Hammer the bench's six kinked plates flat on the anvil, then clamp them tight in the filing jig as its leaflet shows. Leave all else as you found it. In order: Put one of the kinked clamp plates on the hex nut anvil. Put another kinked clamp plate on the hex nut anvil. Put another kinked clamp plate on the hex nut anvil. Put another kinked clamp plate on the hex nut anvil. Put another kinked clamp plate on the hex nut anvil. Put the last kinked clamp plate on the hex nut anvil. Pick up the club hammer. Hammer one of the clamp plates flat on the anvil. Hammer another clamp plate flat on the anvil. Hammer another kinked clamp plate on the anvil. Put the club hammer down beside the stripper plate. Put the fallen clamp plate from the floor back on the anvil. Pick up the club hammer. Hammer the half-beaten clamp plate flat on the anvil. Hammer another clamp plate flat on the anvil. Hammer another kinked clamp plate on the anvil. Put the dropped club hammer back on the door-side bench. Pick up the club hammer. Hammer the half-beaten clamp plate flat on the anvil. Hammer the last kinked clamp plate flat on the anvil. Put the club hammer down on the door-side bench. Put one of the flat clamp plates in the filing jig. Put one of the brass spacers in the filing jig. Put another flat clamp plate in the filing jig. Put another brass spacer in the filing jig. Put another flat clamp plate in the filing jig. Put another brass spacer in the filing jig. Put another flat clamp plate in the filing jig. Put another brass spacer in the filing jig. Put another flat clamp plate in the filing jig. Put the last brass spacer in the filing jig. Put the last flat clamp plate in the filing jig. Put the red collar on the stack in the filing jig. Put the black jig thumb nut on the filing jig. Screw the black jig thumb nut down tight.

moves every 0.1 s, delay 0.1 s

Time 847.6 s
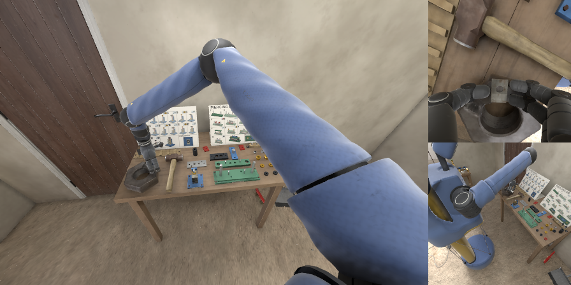C538 R412659395501600499549499413032t500472659i515527660m485527660e504517372 E486538

Ri500495500m500495500
Rt500503500i500495500m500495500
Rt500502500i500495500m500495500
Rt500498500i500495500m500499500
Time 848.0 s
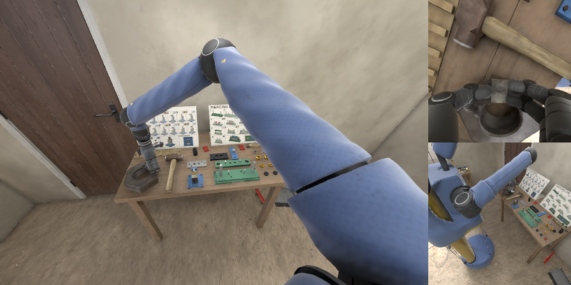C538 R412659395501600499549498413023t500476659i515522661m485522661e504517372 E486538

R499499499t500500499i500499499m500499499
Rt500502498i500499498m500498498
hold
Rt500504499i500498499m500497499
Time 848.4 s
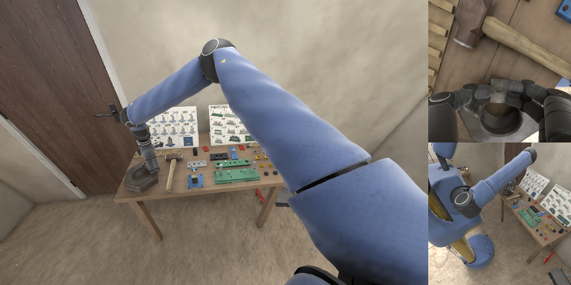C538 R412659395501600499549498413023t500475658i515521660m485521660e504517372 E486538

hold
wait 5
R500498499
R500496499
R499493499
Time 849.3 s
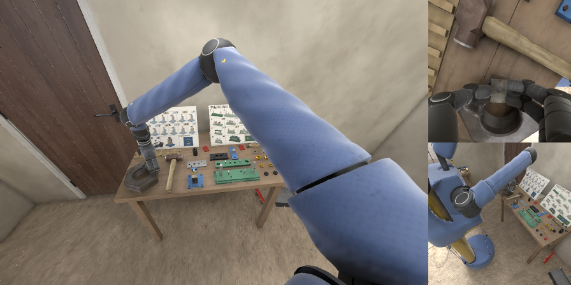C538 R412659395501600499549498413023t500475659i515521660m485521660e504516372 E486538

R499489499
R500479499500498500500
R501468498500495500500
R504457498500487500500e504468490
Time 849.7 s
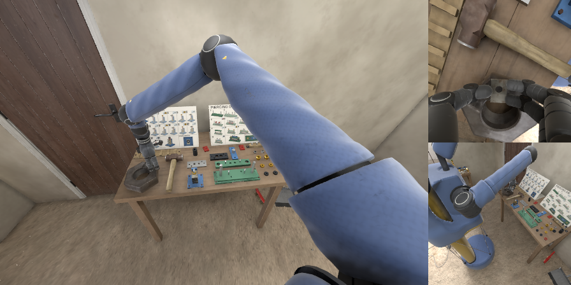C538 R412651395501600499551499414023t500475659i515521660m485521660e506511371 E486538

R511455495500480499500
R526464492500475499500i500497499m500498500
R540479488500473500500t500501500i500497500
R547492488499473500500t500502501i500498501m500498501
